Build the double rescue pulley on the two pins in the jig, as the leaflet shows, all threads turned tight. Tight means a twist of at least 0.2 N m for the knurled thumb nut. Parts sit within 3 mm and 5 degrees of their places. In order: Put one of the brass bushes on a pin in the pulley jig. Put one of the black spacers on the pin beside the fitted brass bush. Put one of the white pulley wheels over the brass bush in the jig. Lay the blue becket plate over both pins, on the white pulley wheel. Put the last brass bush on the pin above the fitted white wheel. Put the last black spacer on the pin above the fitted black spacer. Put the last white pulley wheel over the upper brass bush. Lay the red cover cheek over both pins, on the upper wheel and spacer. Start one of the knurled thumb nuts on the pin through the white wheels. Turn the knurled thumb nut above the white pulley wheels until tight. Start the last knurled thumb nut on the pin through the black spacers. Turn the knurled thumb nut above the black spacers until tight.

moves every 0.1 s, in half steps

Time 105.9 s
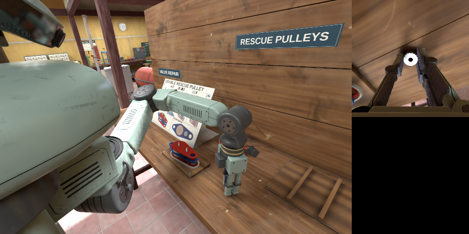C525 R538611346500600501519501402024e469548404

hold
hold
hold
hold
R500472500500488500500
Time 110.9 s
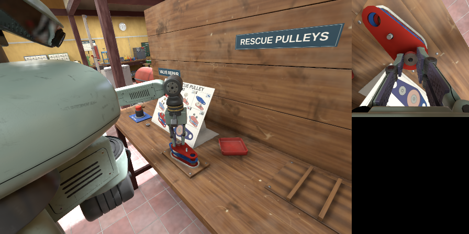C525 R497595395501600501402501519024e408551394

R498502499499606502500e500500500
R498502499499606502500e503506503
R498502500500608502500e500498500
R498502500500604502500
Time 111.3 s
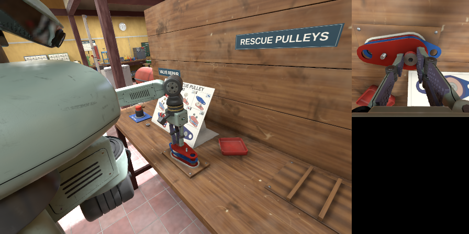C525 R497595394501600500445500584024e408552394

R498502500500596502510e507528513
R498502500500564502508
hold
hold
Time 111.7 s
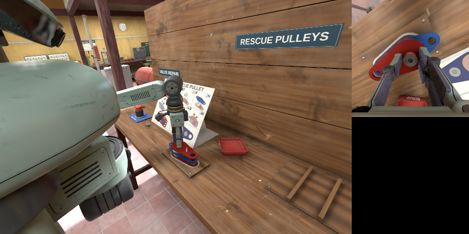C525 R497596395500600500489500599032e409556396

hold
hold
R500500500500454500500
R500500500500408500500
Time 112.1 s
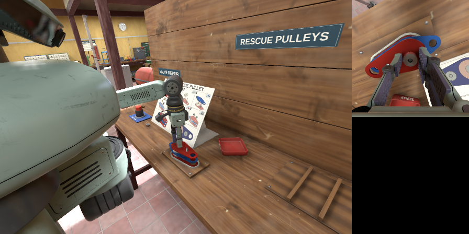C525 R497596395500600500467500594032e409555396

R500500500500386498500e487446474
R500500500500386498500
R500500500500388500500
R500500500500388500500e497474488
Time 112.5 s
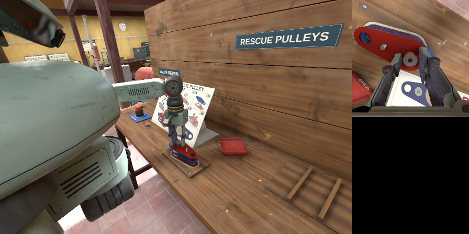C525 R497596395500600500408500538032e408543391

R500500500500388500500e497490495
R500500500501388498500e498502499
R500500500502386500500e498504500
R500500500500386500500e500496498
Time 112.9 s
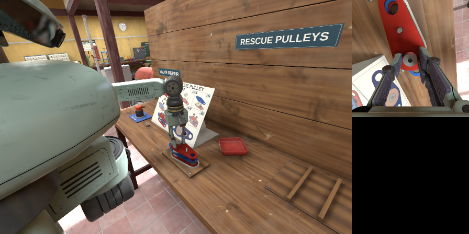C525 R497596394500600500409500458032e407543390

R500500500500386500500e500502502
R500500500500386500500e500500500
R500500500500386498500e500502500
R500500500502386500500e498502500
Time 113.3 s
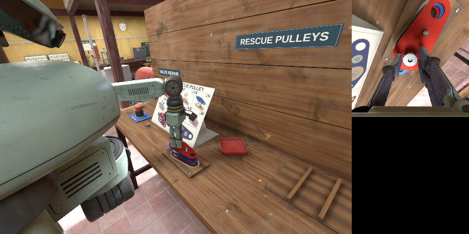C525 R497596395500600500471500404032e407542390

R500500500502386500500e500496498
R500500500500388500500e500500500
R500500500500386500500e500498500
R500500500500386500500e500500500
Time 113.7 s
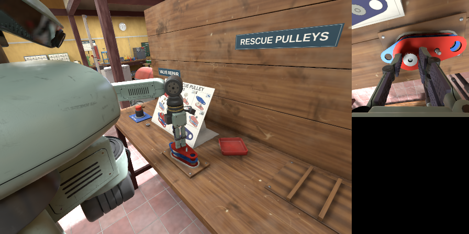C525 R497596394500600500551500414032e407542390

R500500500500386500500e500502502
R500500500502386500500e500496498
R500500500502386500500e500500500
R500500500500388500500e500498498
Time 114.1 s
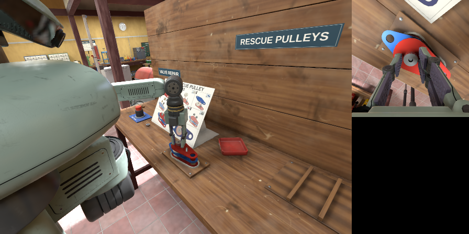C525 R497596394500600500598500480032e407542390

R500500500500386498500e500502500
R500500500500386500500e498502500
R500500500500388500500e500496498
R500500500500386500500e500500500
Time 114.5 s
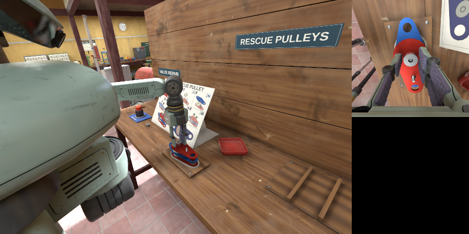C525 R497596395500600500581500559032e407542390

R500500500502386500500e499488494
R500500500502394500500
R500500500500434500500
hold
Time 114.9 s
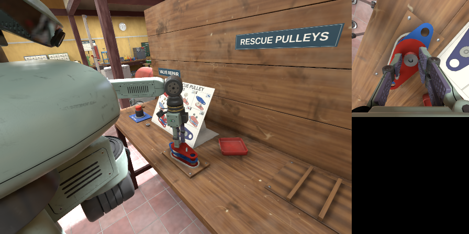C525 R497596394500600500532500595032e407537387

R500500500500496500500
R500500500500500500481
hold
hold
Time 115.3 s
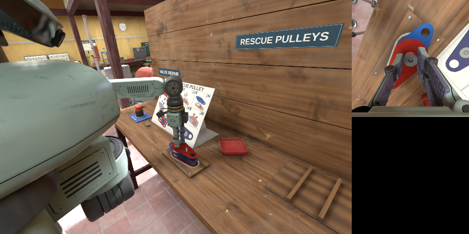C525 R497596394500600500532500595025e407536387

hold
hold
hold
hold
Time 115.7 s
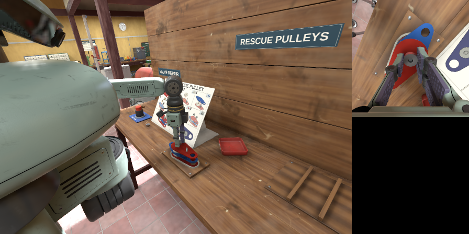C525 R497596394500600500532500595024e407536387

hold
R500500500500546500500
R500500500500592500500e501552527
R500500500500610500500
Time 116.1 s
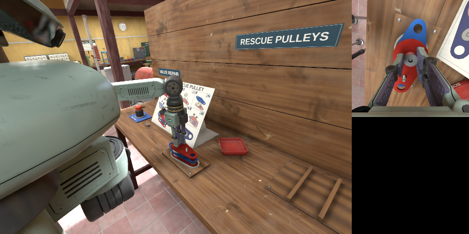C525 R497596395500600500568500573024e407541389

R500500500500612500500
R500500500500612500500
R500500500500612500500e507526513
R500500500499610502500e503508505
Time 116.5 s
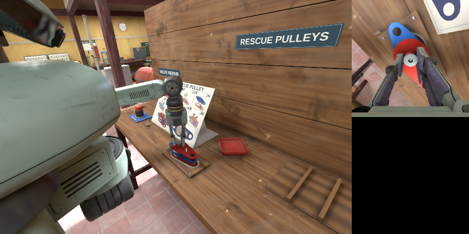C525 R497596395500600500600500500024e408551394

R500500500500612502500e502496500
R500500500500612500500e502504501
R500500498500612502500e502500501
R500500498500612502500e504492499
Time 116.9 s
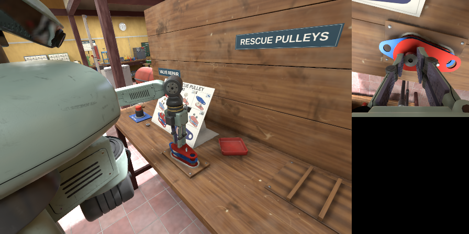C525 R497596395500600500568500427024e408552394

R500500498500614502500e500498500
R500500498500612502500e502500501
R500500500499612502500e503502503
R500500500499612502500e500492498
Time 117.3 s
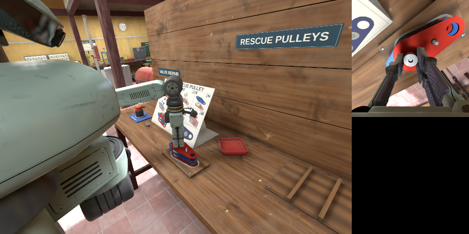C525 R497596395500600500492500400024e408552394

R500500498500614502500e500494498
R500500498500612502500e498496499
R500500498500612502500e500504502
R498500500499610502500e500502502
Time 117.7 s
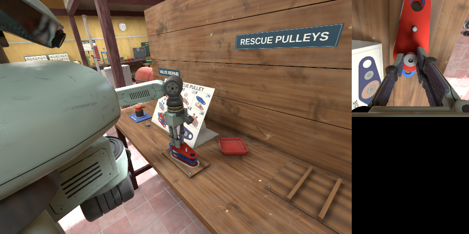C525 R497596395500600500421501439024e408551394

R498500500499612502500e500494498
R498500500500612500500e502500500
R500500500500614500500e500502500
R500500500500614502500e503504503
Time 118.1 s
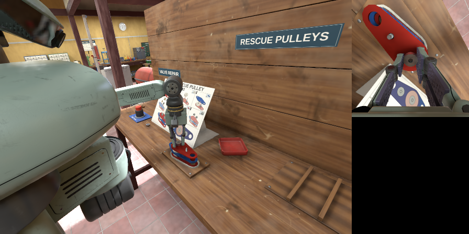C525 R497596395501600500401501516024e408552394

R500500500500610502500e498494499
R498500500500612502500e503504503
R498500500500614502500e502496500
R500500500500612502500e503508505
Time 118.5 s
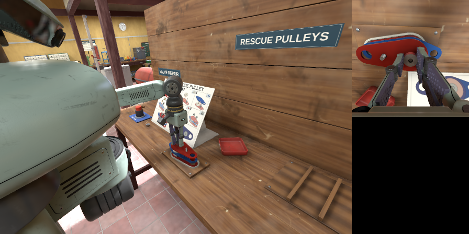C525 R497596395501600500445500583024e408552394

R500500500500604502510
R500500500500568502508
R500498500500524500500
hold
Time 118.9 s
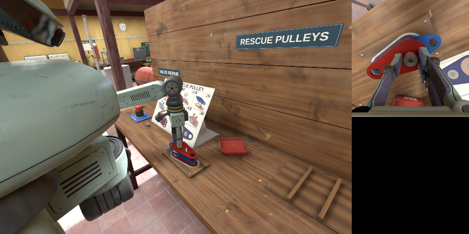C525 R497596395500600500482500598032e409556396

hold
hold
R500500500500454500500
R500500500500408500500e491452480
R500500500500388500500
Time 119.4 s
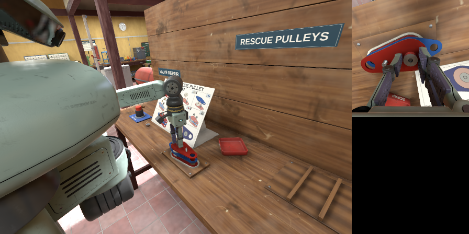C525 R497596395500600500451500587032e408552394

R500500500500388500500
R500500500500388500500
R500500500500390500500e497472486
R500500500500388498500e496488493
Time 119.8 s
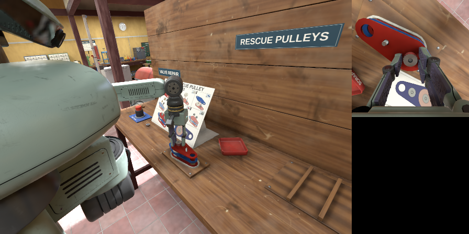C525 R497596394499600500403500524032e408542390

R500500500501388498500e498500499
R500500500502390500500e498504500
R500500500500388500500e500498498
R500500500500388500500e500502502
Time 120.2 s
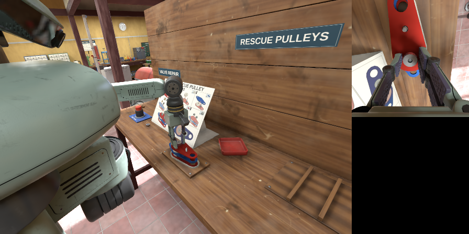C525 R497596394500600500417500444032e407542390

R500500500500388500500e500498500
R500500500500390500500e500500500
R500500500500390500500e499504502
R500500500502388500500e500496498
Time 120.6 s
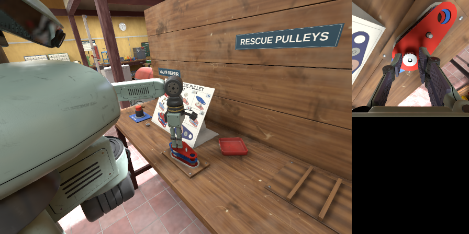C525 R497596395500600500484500401032e407542390

R500500500502388500500e500502500
R500500500500390500500e500502500
R500500500500388498500e500502500
R500500500500386500500e499502502
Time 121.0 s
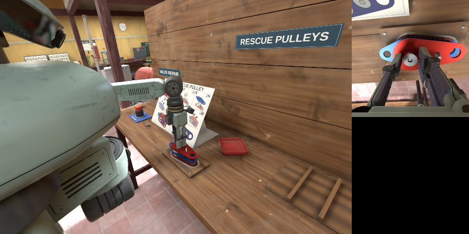C525 R497596395500600500562500422032e407542390

R500500500500388500500e500498500
R500500500500390500500e500504502
R500500500502388500500e500498498
R500500500502390500500e500500500
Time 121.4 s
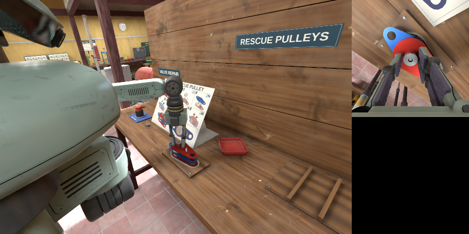C525 R497596395500600500600500493032e407542390

R500500500500388500500e500502502
R500500500500388500500e500496498
R500500500500388500500e500502500
R500498500500390500500e499490494
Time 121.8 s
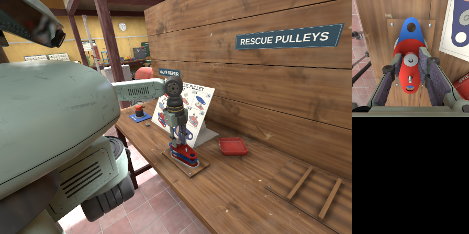C525 R497596394500600500572500569032e407542390

R500500500500398500500
R500500500500436500500
R500500500500474500500
hold
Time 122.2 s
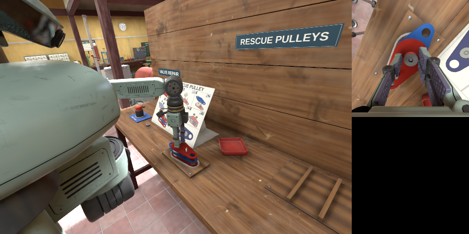C525 R497596395500600500531500595032e407537387

R500500500500500500481
hold
hold
hold
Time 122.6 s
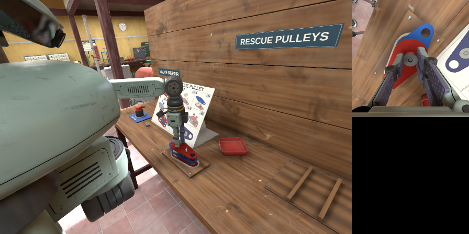C525 R497596395500600500531500595025e407537387

hold
hold
hold
hold
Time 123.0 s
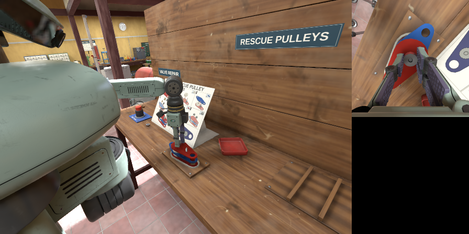C525 R497596395500600500531500595024e407537387

R500500500500546500500
R500500500500592500500e501552527
R500500500500610500500
R500500500500612500500
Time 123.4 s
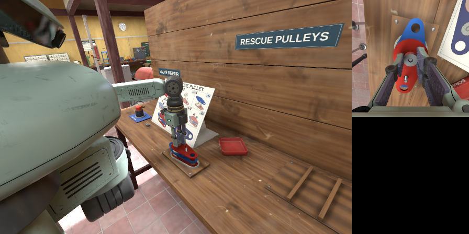C525 R497596395500600500575500567024e408545391

R500500500498614500500
R500500500498612500500e505526513
R500500498500610500500e501508504
R500500498500610500500e502498500
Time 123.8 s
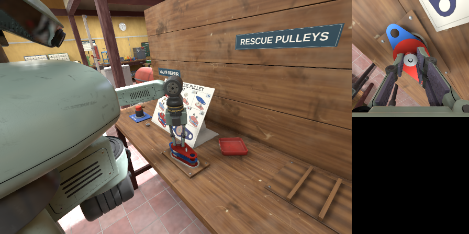C525 R497596395500600500600500490024e408551394

R500500500499614502500e503504503
R500500500499612502500e502500501
R500500498500612500500e501494498
R500500498500610500500e500496498
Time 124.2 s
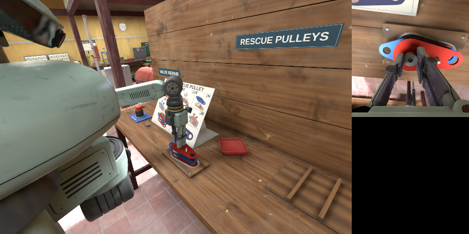C525 R497596395500600500560500420024e408551394

R500500498500614502500e500498500
R500500500500614502500e503506503
R500500500500614502500e498496499
R500500500500612502500e500498500
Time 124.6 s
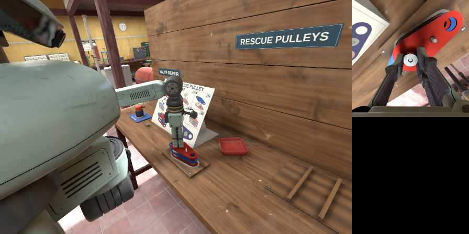C525 R497596395500600500481500402024e408552394

R500500498500612500500e501494498
R500500498500614500500e500502500
R500500498500612502500e500498500
R500500500499610502500e502494500
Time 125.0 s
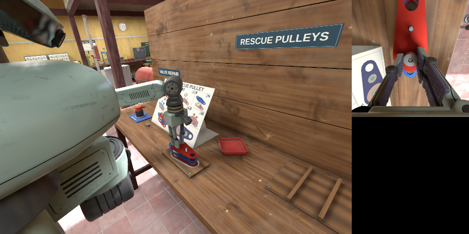C525 R497596395501600501415501447024e408552394

R500500500499612502500e502500501
R500500500500612500500e502504501
R500500500500612502500e501506504
R500500500500612502500e500492498
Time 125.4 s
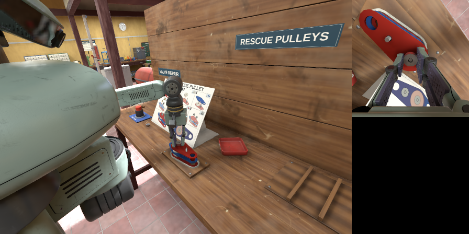C525 R497596395501600500404500527024e408552394

R500500500500612502500e500502502
R500500500500610502500e500496500
R500500500500612502500e505506505
R500500500500606502510
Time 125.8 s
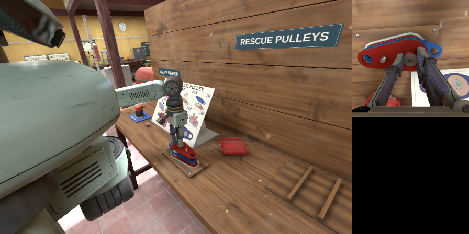C525 R497596395500600500455500589024e408553395

R500500500500564500508
R500500500500526500500
hold
hold
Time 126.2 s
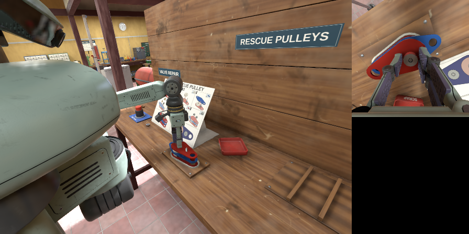C525 R497596395500600500483500598032e409556396

hold
R500500500500454500500
R500500500500408500500e491454482
R500500498500390500500
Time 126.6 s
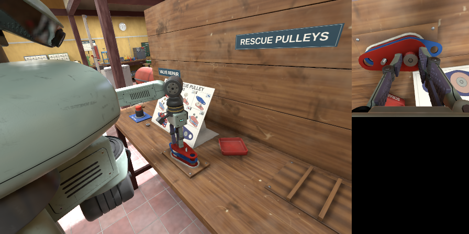C525 R497596395500600500443500582032e408552394

R500500500502386500500
R500500500500388500500
R498500500500388500500e496472484
R498500500500388498500e496488491
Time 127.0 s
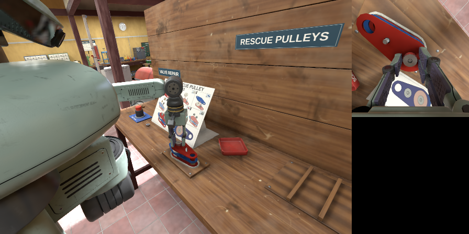C525 R497596394500600500401500514032e407542390

R500500500501386498500e497498497
R500500500502388500500e500504502
R500500500500390500500e502498500
R502500500500388498500e502502501
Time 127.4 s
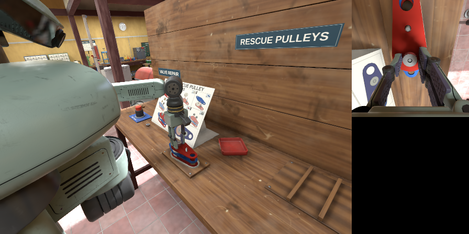C525 R497596395500600500423500436032e407542390

R500500500500388500500e500500500
R500500500500388500500e500502502
R500500500500388500500e500502502
R500500500502388500500e500496498
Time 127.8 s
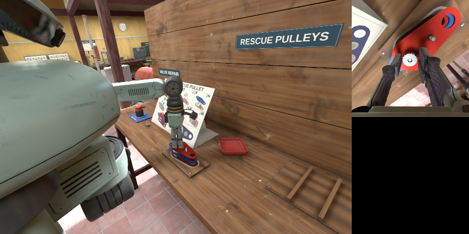C525 R497596394500600500495500400032e407542390

R500500500502390500500e500504502
R500498500500388500500e500500500
R500500500500388498500e500502500
R500500500500388500500e500500500
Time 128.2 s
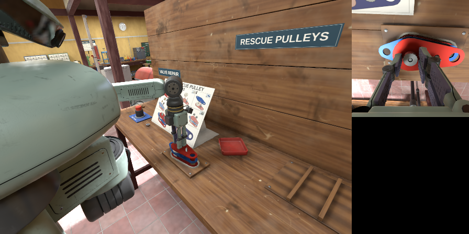C525 R497596394500600500570500429032e407542390

R500500500500388500500e500496498
R500500500500388500500e500502502
R500500500502388500500e500500500
R500500500502388500500e500502500
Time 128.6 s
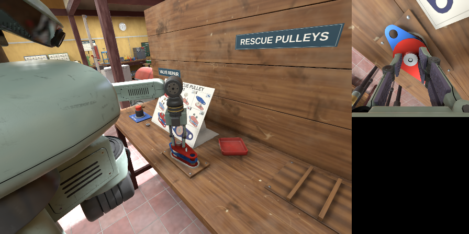C525 R497596394500600500600500503032e407542390

R500500500500388500500e500504502
R500500500500388500500e500498500
R500500500500388500500e500502502
R500500500500388500500e499490494
